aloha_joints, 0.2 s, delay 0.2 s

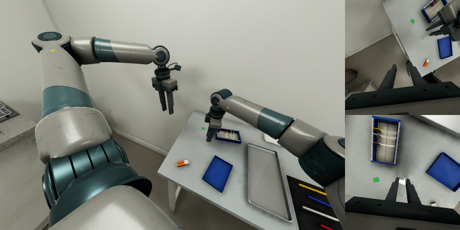R joints 86 -16 -91 66 -94 87 -42, 562 244 47, 1 2 -100, -83 -55 -2, 24. L joints -14 109 18 121 113 -79 35, 434 444 197, 1 -13 -99, 2 -99 13, 43. Torso joints 683. Base. Camera 114 66 568, 53 56 -63, 73 -68 0
[-0.236, 1.895, 0.313, 2.109, 1.977, -1.381, 0.613, 0.33, 1.501, -0.273, -1.589, 1.149, -1.644, 1.518, -0.734, 0.19, 0.683, 0.000, 0.000, 0.000]

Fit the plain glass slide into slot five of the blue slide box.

[-0.234, 1.718, 0.305, 2.071, 2.065, -1.320, 0.541, 0.15, 1.521, -0.225, -1.558, 1.295, -1.657, 1.462, -0.922, 0.17, 0.683, 0.000, 0.000, 0.000]
